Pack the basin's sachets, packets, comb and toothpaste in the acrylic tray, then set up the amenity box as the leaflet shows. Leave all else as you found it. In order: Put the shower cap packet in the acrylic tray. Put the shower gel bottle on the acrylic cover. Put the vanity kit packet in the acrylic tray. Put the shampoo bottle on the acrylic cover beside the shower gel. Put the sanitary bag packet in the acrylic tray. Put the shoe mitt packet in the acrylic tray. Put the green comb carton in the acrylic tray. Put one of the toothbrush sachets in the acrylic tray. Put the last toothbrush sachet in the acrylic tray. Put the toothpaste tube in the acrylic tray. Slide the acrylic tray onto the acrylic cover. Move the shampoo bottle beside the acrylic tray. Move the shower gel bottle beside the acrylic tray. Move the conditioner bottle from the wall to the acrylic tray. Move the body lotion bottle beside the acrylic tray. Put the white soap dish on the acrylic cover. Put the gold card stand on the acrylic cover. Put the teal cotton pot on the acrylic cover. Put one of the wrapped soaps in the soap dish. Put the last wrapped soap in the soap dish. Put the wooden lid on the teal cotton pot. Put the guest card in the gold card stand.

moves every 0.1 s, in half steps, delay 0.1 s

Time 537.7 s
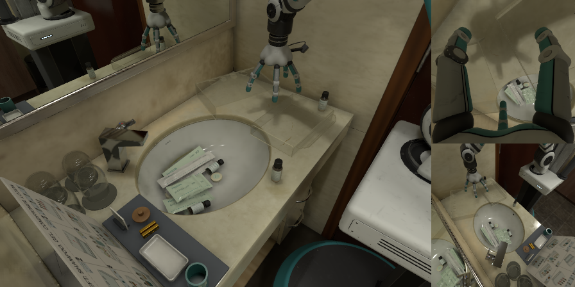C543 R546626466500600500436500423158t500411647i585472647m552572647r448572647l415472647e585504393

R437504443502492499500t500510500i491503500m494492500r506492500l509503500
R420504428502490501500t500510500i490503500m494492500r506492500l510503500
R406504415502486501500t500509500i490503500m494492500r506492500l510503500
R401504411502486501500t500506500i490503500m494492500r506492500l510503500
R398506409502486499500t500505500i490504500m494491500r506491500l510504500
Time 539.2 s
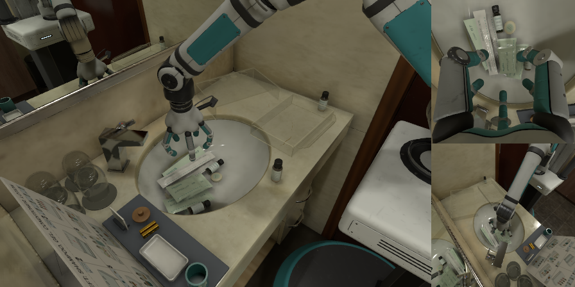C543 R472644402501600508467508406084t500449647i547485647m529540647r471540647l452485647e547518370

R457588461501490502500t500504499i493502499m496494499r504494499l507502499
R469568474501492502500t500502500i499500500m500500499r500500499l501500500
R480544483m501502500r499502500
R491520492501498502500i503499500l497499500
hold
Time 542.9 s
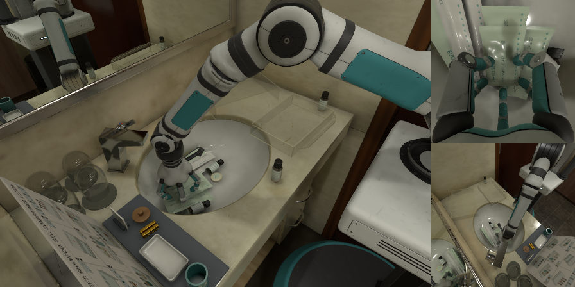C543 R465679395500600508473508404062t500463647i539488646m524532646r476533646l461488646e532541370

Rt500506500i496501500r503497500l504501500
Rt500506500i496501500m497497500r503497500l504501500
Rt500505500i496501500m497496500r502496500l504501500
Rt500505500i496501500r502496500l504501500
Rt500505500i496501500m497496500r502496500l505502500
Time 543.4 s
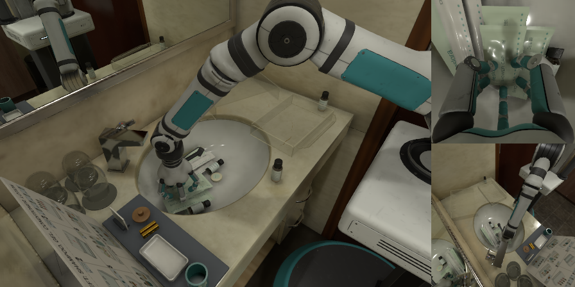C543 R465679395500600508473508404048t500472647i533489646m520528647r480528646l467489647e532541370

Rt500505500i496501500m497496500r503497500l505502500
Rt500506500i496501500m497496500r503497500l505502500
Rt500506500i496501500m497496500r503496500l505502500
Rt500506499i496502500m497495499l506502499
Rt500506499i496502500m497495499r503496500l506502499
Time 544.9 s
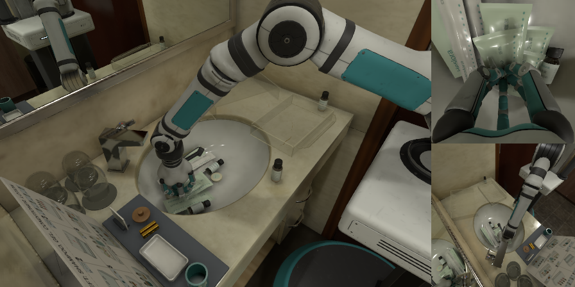C543 R465679395500600508473508404012t500488647i517495647m509512647r491513647l485496648e532541370

Ri494502500
Ri497501499m499498499r501498499l504501498
Rt500505498i493502496m496494496r504494496l509503495
Rt500508496i489503493m493490493r507490493l514505492
Rt500509495i488504492m492489492r508488492l516506491
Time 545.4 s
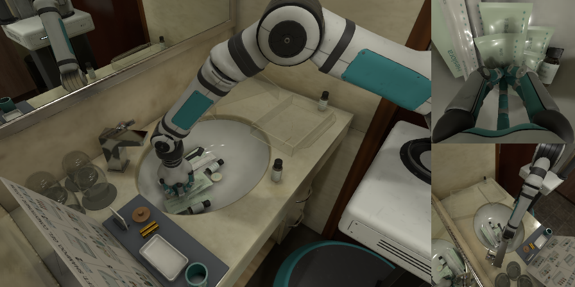C543 R465679395500600508473508404003t500491646i511496646m506508646r494508646l490497647e532541370

Ri490503494
Rr506492494l512504493
Ri492503495
Rm494493495l511503493
Rr505493495
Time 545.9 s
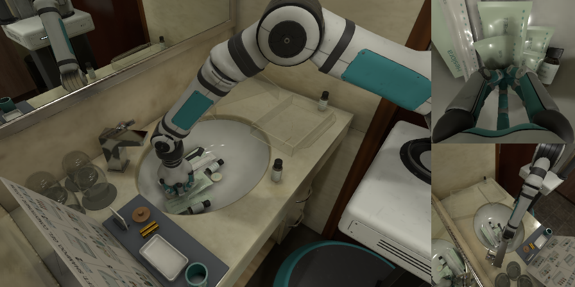C543 R465679395500600508473508404001t500492645i510497645m506507645r495507645l490497647e532541370

hold
R502490499
R502478499
R502464499
R502458501
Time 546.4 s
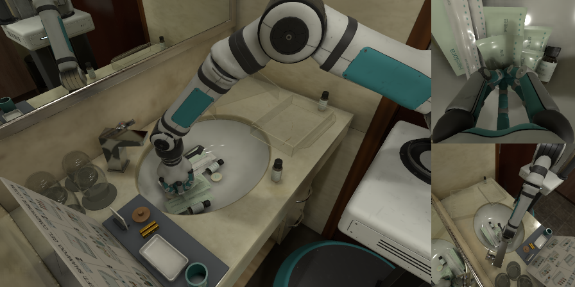C543 R465676395500600508473508404001t500492645i511497645m506507645r495507645l490497646e532540370

R502458501
R502464501
R502474499
R502486499
hold
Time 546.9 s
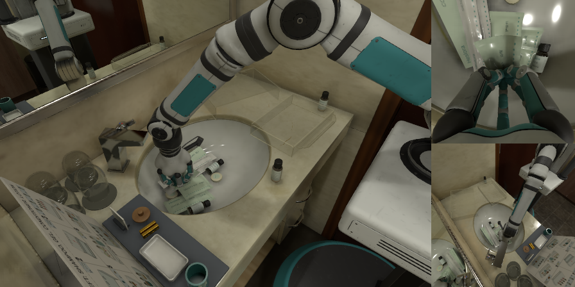C543 R465667395500600508473508404001t500492645i511497645m506507645r495507645l490497646e535534369

hold
hold
hold
hold
hold
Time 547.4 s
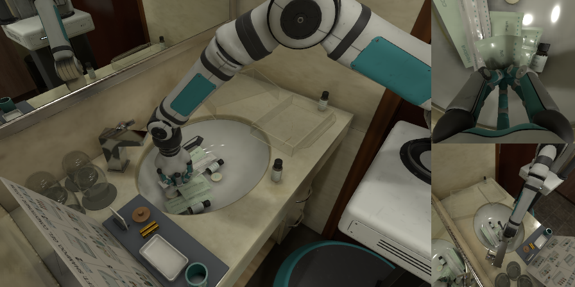C543 R465667395500600508473508404001t500492645i511497645m506507645r495507645l490497646e535533369

Rt500505497
hold
hold
hold
hold
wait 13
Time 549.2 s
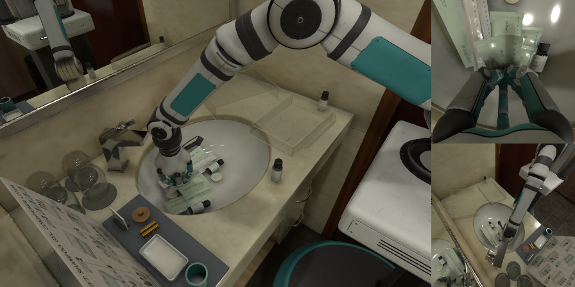C543 R465667395500600508473508404001t500492645i511497645m506507645r495507645l490497646e535533369

hold
hold
hold
hold
hold
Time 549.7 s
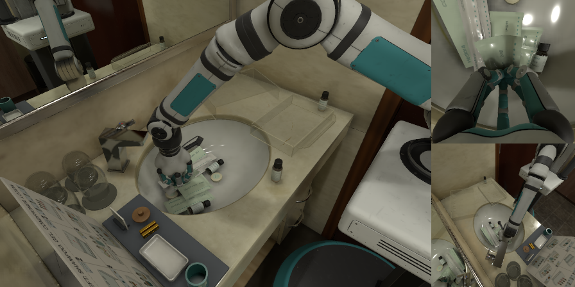C543 R465667395500600508473508404001t500492645i511497645m506507645r495507645l490497646e535533369

hold
hold
hold
hold
hold
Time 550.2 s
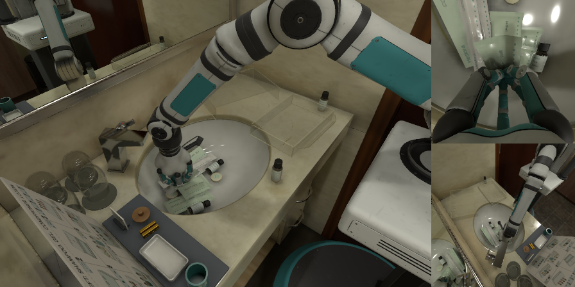C543 R465667395500600508473508404001t500492645i511497645m506507645r495507645l490497646e535533369

hold
hold
hold
hold
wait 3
R502474499
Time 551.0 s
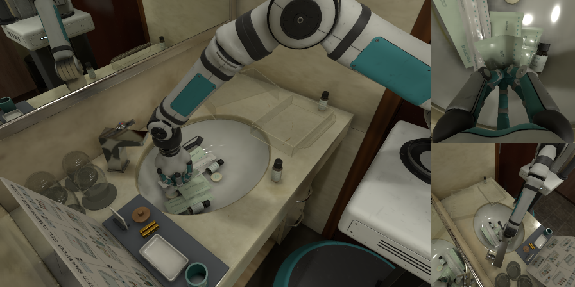C543 R465667395500600508473508404001t500492645i511497645m506507645r495507645l490497646e535533369

R504446501
R512414505498498501500
R524394512498498499500
R546384520495498497500
R567388528495498497500
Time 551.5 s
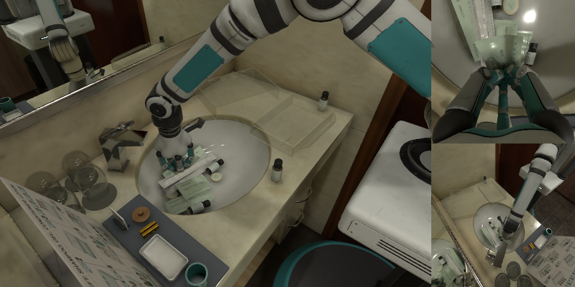C543 R470645397500600507474506404001t500492645i511497645m506507645r495507645l490497646e545519368

R586402537495498497500
R601420545496498495500
R615448549496498495500
R624472553494498495500
R629490556495498497500
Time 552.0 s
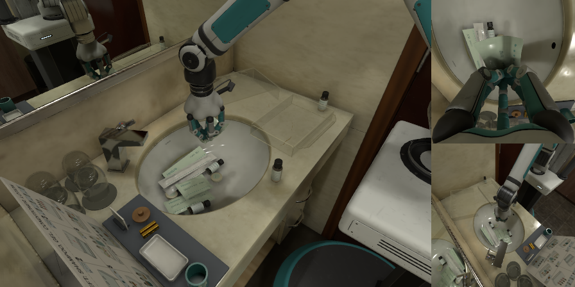C543 R493628407502600503476504403001t500492645i511497645m506507645r495507645l490497646e563504369

R629496556495498497500
R629498556496498495500
R627498556496498495500
R627500556497498497500
R629500556497498497500
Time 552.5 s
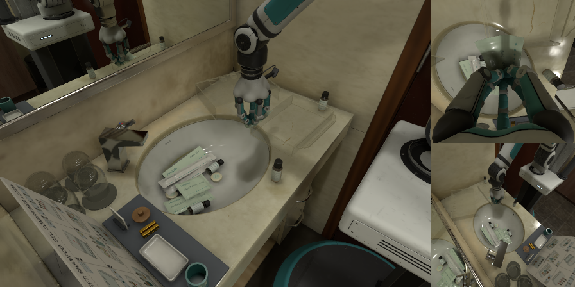C543 R527627422504600499477500403001t500492645i511497645m506507645r495507645l490497646e580496373

R629498556497496497500
R627498556496496495500
R627500556496498495500
R622508554497498497500
R600532543497498497500
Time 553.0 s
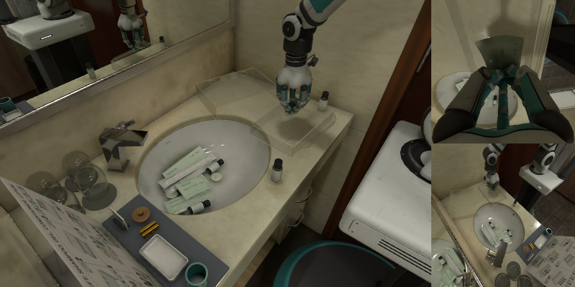C543 R564628437506600495480496402001t500492645i511497645m506507645r495507645l490497646e594494377

R574558532497498497500
R539568518497498497500
R512564507
R500552500
R499540498
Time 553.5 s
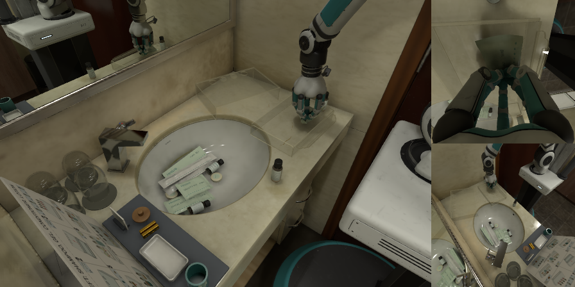C543 R574642442508599492481494402001t500492645i511497645m506507645r495507645l490497646e593499388

R502520499
R502506499
hold
hold
hold
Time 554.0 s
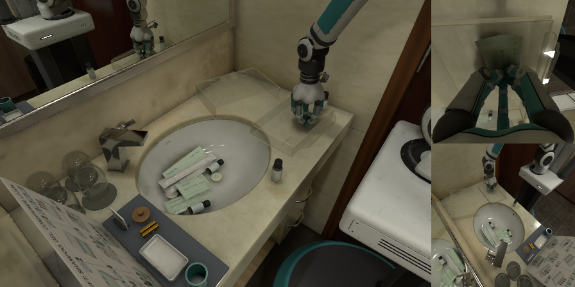C543 R573646442508599492481494402001t500492645i511497645m506507645r495507645l490497646e591501392

hold
hold
R501500498
hold
hold
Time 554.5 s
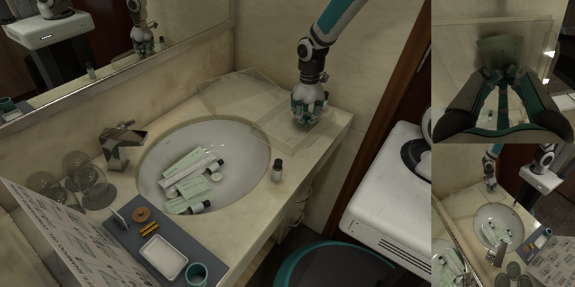C543 R573646442508599492481494402001t500492645i511497645m506507645r495507645l490497646e591501392

hold
hold
Rt500498499i498500497m498499497r501499497l504501496
Rt500486501i509497500m506510500r493510500l491497499
Rt500480502i517494502m512518502r488517502l481494501
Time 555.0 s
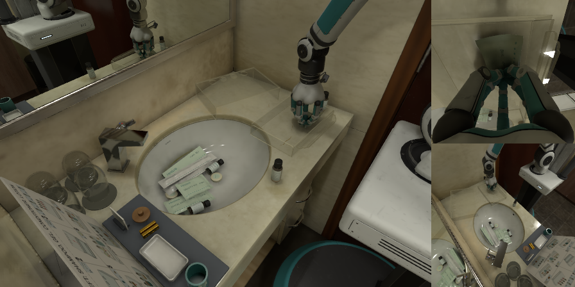C543 R573646442508599492481494402003t500491645i512496645m506507645r495507644l490497646e591501392

Rt500483501i516495502m512518502r487518503l480494501
Rt500488501r490514502
Rm504505500r493509501l490496500
Rr497503500l498499500
Rr500499500
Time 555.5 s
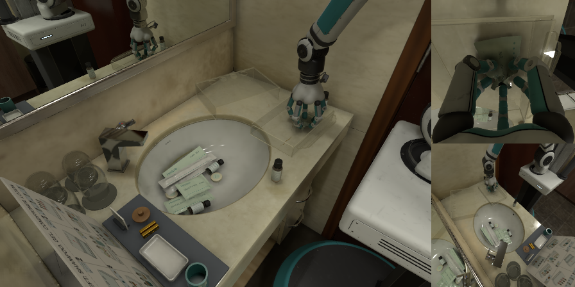C543 R573647442508599492481494402047t500469647i529490647m517524646r480527647l468490646e591501392

R501498498r502498500l502501500
Rm502502501
Rr501499500
hold
hold
R502498499
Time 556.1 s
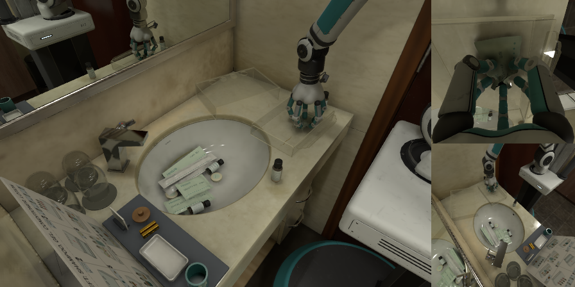C543 R573646441508599492481494402046t500469647i529490647m518525646r482525647l470491646e591501392

R502488499
R502478499
R502468499500500500500
R502464499m500499500
R500462500m499499500
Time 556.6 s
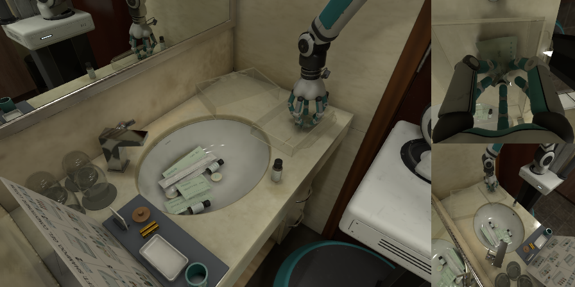C543 R573641441508599492481494402047t500469647i529490647m519526647r482525647l470491646e592499389

R500466500
R502478499
R502490499
hold
hold
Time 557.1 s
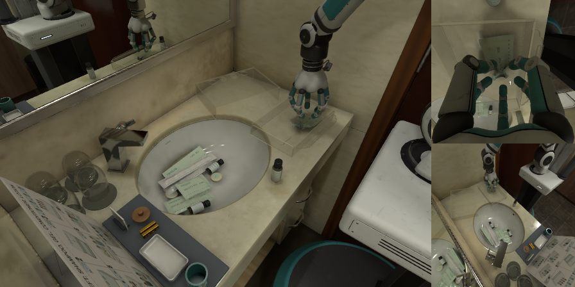C543 R573636442508599492481494402046t500469647i529490647m518525647r482525647l470491646e594497385

R501500498
hold
R502484499t500497500i504499500m502503500r498503500l497499500
R502462499t500493500i507498500m504506500r496506500l493498500
R493436498500504500500i507498500m504506500
R482418495500512500500l495498500
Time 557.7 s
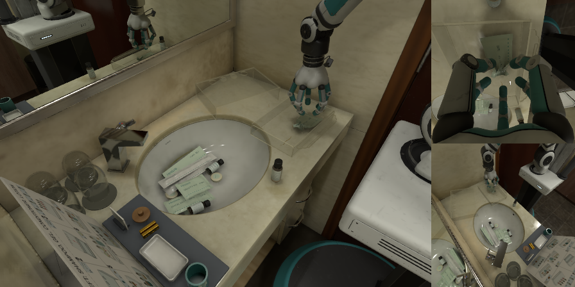C543 R573629441508599492480494402057t500463647i534489647m521529647r479530647l465489646e596494380

R447432491500518500500
R408466485498520501500
R380496481498520501500
R372508482499522502500
R371510480499522502500
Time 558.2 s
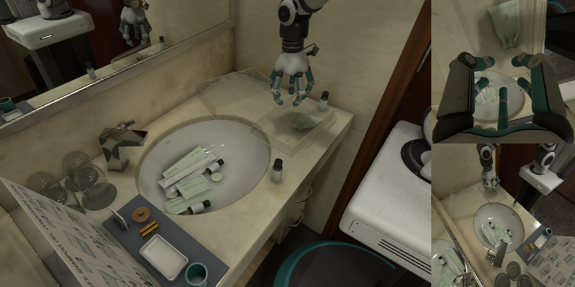C543 R552620438507599491465494407060t500462647i536488647m522531647r478531647l463488646e592494377

R373510479499522502500
R375518481499522502500
R378530482499522502500
R390552482499522502500
R406578486499522502500
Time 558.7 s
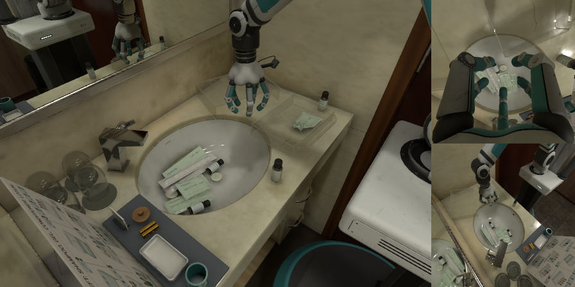C543 R515628433504599489445493417060t500462647i537488647m522531647r478531647l463488646e572504384

R428600488499522502500
R446614493499522502500
R461614495499522502500
R470604496501520502500
R478582496501514502500
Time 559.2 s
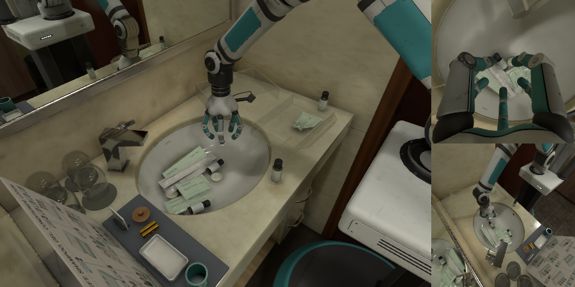C543 R501653431502599487431492428060t500462647i537488647m522531647r478531647l463488646e558519391

R485558498501508502500
R494532500
R500512500
R502500499501500502500
hold
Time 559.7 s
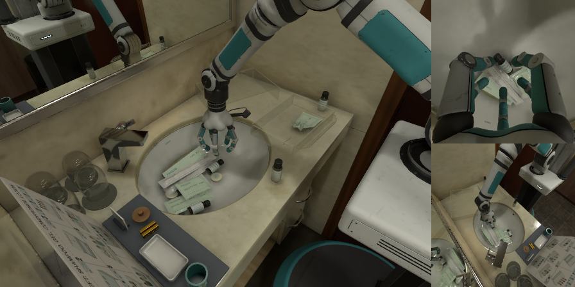C543 R498664430501599487427492432060t500462647i537488647m522531647r478531647l463488646e552528394

hold
hold
R502502499
R502516501
R501534502
R501552502499502502500
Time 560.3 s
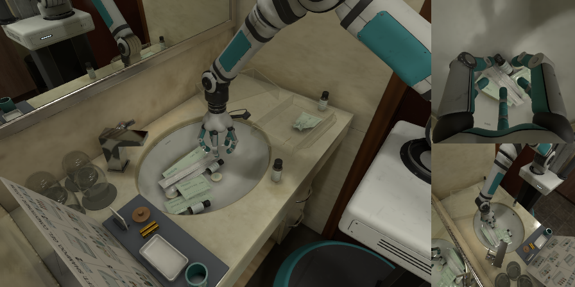C543 R498666430501599487427491432060t500462647i537488647m522531647r478531647l463488646e552528395

R502564501
R502560501501502502500
R502550499
R502536499
R502524499500500500500
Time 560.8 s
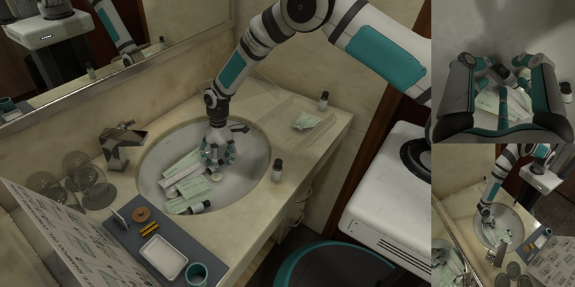C543 R498682431500599486427491433060t500462647i537488647m522531647r478531647l463488646e547540399

R502510501
hold
Rt500499500
hold
hold
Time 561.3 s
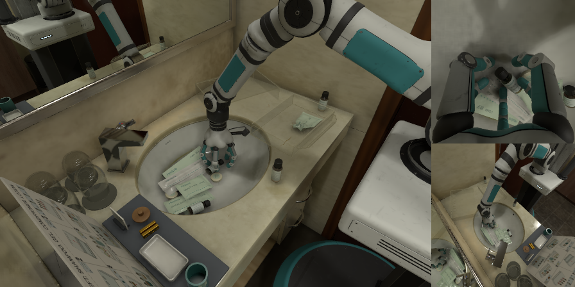C543 R498684431500599486427491433060t500462646i537488647m522531647r478531647l463488646e547541399

Rt500503500i497501500m498497500r502497500l502501500
R502498499t500507500i493502500m496494500r504494500l506502500
Rt500510500i491503500m494491500r505492500l509503500
Rt500511500i489504500m493490500r506491500l511503500
R502498499t500511500i489504500m497495500r505493500l511504500
Rt500511500i488504500m500501499r500501500l511504500
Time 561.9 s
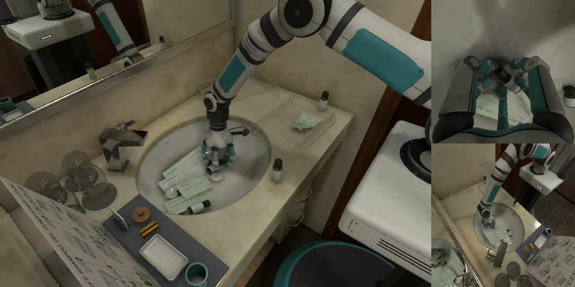C543 R498684431500599486427491433043t500472647i528491647m518524648r481525647l471491647e547541399

Rt500506500i488504500l511504500
Rt500499499i494502499l510503500
Rt500496499i494502499r500501499l505502499
Rt500503499i496501498m498498499r503497498l503501498
Rt500510497i490503495m494493497r507492496l508502495
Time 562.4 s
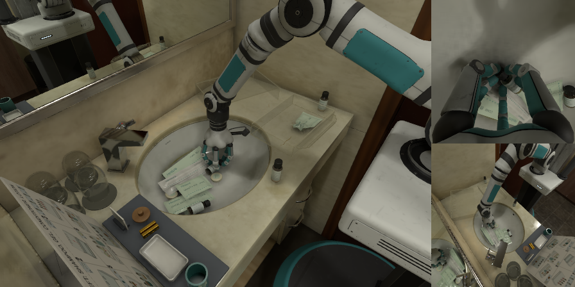C543 R498684431500599486427491433042t500477646i517495648m519525647r481526647l483495647e547541399

Rt500513495i485504491m491488494r510487494l513504492
Rt500511495i483505490m490487494r510487494l516504491
Ri483503490m490491494r511490494
Rm489495495r511493495l516501491
Ri483500491m489497496r512495495l516500491
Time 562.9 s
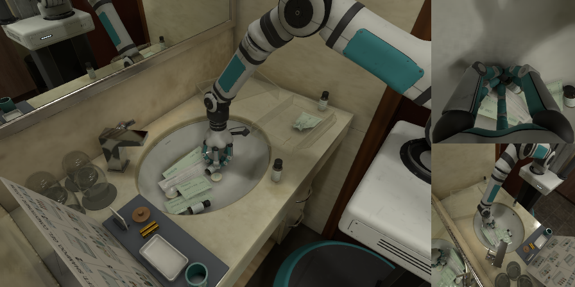C543 R498684431500599486427491433028t500484645i515498646m518518645r482518645l484498646e547541399

Rm488497496r513495495l516499491
Ri483499491m488498496l516498492
hold
Ri483498491m487498496r514496495l515497492
hold
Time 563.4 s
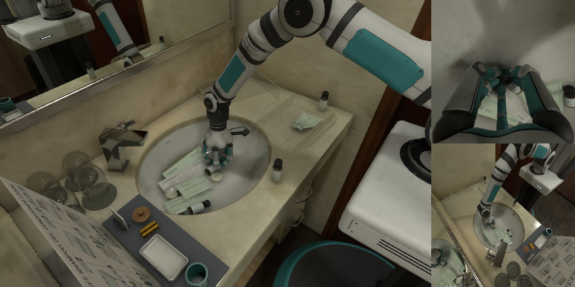C543 R498684431500599486427490433028t500485645i515498646m518518645r482518645l484497646e547541399

Ri483497491m486499496r515497495l516497492
R502496499
R502476499i483496491m485500496l516496492
R502450499
R502418501r517498494l516495492
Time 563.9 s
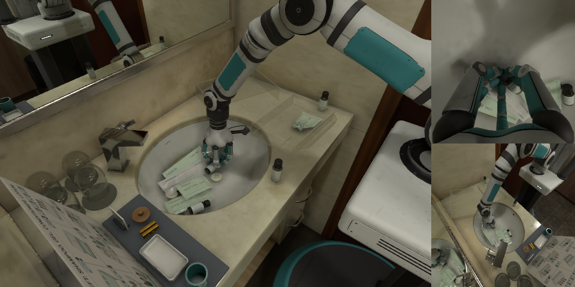C543 R498679430500599486426491433028t500485645i515497646m518518645r482518645l484497646e548538398

R502394501500502500500
R502388499501512502500i482495491
R502396499502526506500
R504420499503548510500l517494492
R504442501504568513500
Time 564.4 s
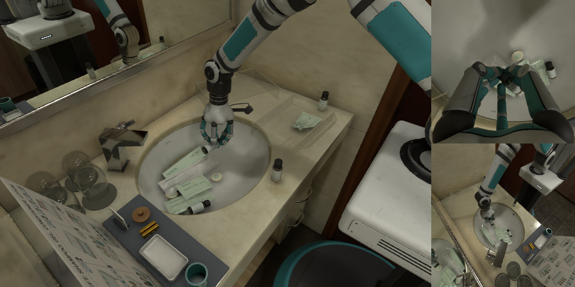C543 R498655431495599489418489443028t500485645i515497646m518518645r482518645l484496646e555522392

R505454503503576516500
R504456505501576518500
R507458508499576519500
R506460515499576519500
R506462519498576521500
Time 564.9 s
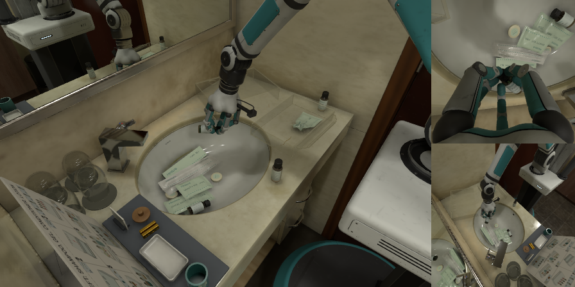C543 R498643432475597501403475508028t500484645i515497646m518518645r482518645l484496646e566509386

R506464521496576522500
R507466525495574525500
R506468527495574526500
R507472531493574527500
R507472531493574527500
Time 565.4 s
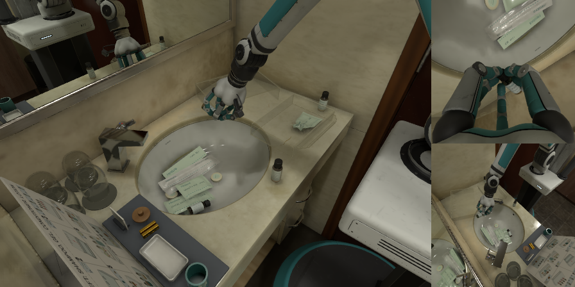C543 R499634439462590520439459567028t500484645i515497646m518518645r482518645l484496646e573502381

R507474531492572529500
R505472532493570531500
R507476531493566531500
R506478527495560531500
R506480527493558531500
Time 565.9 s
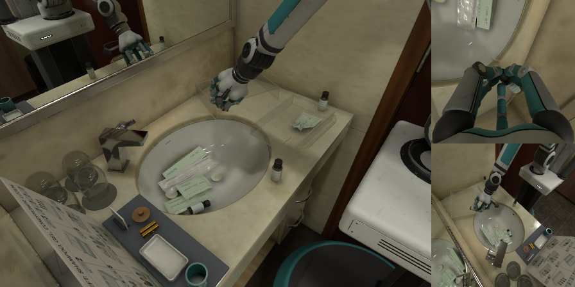C543 R500628449457581540504457590028t500484645i515497646m518518645r482518645l484496646e576500379

R505478532492562538500
R506476536494564542500
R506476534494566543500
R506476534495564545500
R506476536495564547500
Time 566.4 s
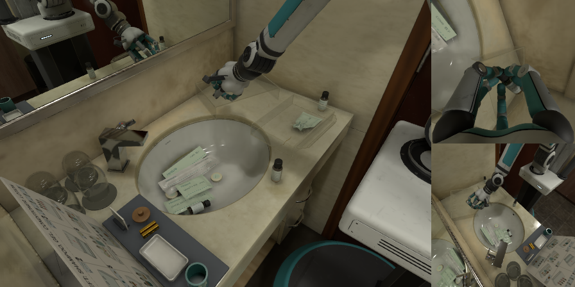C543 R501622458459569560565476572028t500484645i515497646m518518645r482518645l484496646e576500378

R506476536496562549500
R506476536496560551500
R504476536499558552500
R505476538501558554500
R506476536502556556500
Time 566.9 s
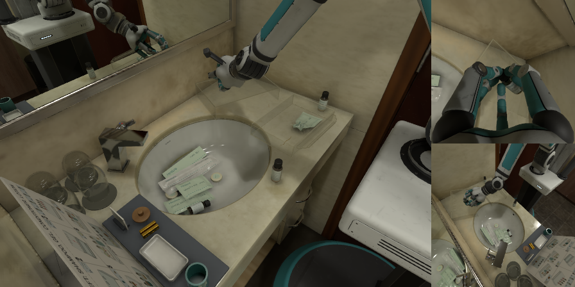C543 R502615468469554578595517525028t500484645i515497646m518518645r482518645l484496646e572502379

R504476536504554557500
R504476536507552558500
R504478536509550560500
R505478538512548561500
R505480538512548563500
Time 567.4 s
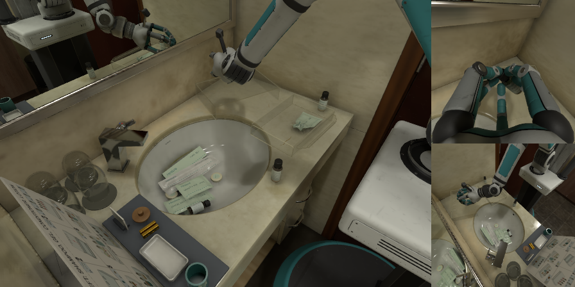C543 R503609478486538592574565484028t500484645i515497646m518518645r482518645l484496646e566507381

R504490536515546564500
R504506534519546563500
R504522526518542559500
R501532512518538555500
R501536502517530543500
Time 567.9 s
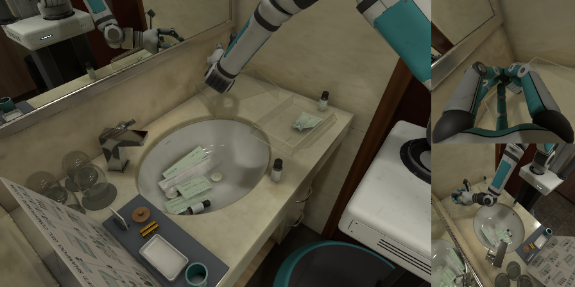C543 R504610487508522597518596477028t500484645i515497646m518518645r482518645l484496646e555518387

R501536498510518528500
R502526499506508515500
R504512501
hold
hold
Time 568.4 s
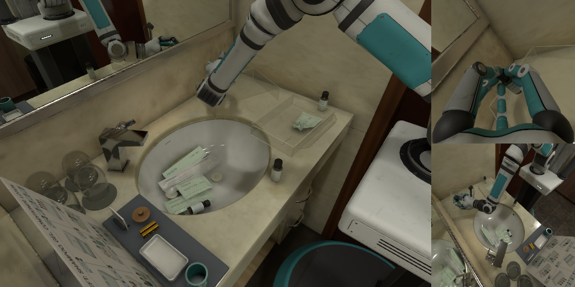C543 R504617487517517597497599483028t500484645i515497646m518518645r482518645l484496646e548528389

hold
R502498499500502500500
hold
hold
hold
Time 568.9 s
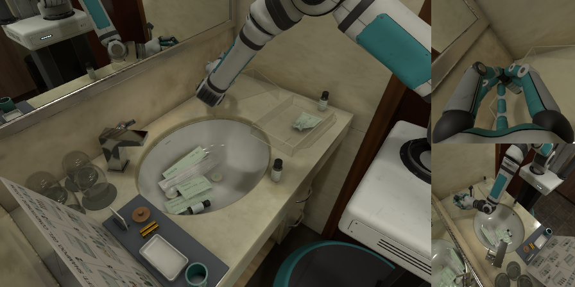C543 R504617487517517597497599483028t500484645i515497646m518518645r482518645l484496646e548528389

hold
R502498501
R504498501
R504498501
hold
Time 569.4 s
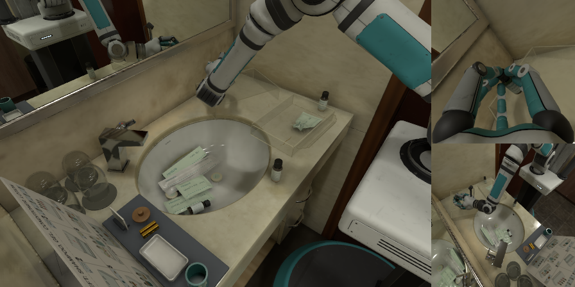C543 R505617487517517597497599483028t500484645i515497646m518518645r482518645l484496646e548528389

R502498501
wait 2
R502510499
R502522499499500498500
R502524501
R502516501
